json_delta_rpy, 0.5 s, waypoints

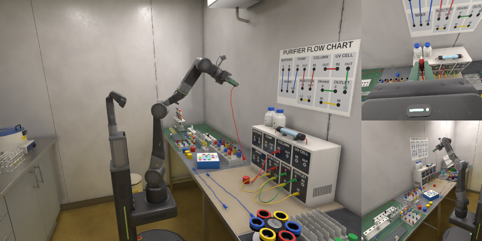R 535 -187 589, 86 -2 -52, -2 -100 0, 13. Base. Camera -112 -1289 683, 26 94 -23, 96 -28 -4

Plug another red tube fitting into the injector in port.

{"arm": {"position": {"x": -35.0, "y": -26.1, "z": -87.4}, "rotation": {"roll": 0.1, "pitch": 1.4, "yaw": 0.0}, "grip": 0.00}, "base": {"forward": 0.0, "left": 0.1, "turn_left": 0.0}}
